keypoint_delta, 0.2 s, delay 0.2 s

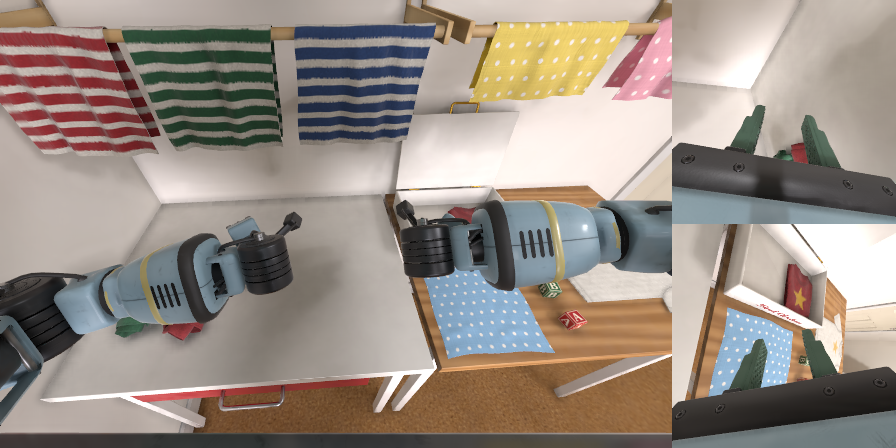R 237 420 365, 51 61 61, 52 -78 34, 44. L -195 424 373, -45 56 70, 38 83 -41, 45. Base. Head 0 45. Camera 750, 0 71 71, 100 0 0

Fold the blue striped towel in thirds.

R497500499500494509496491508 L506499499501495508504493506 B500500500
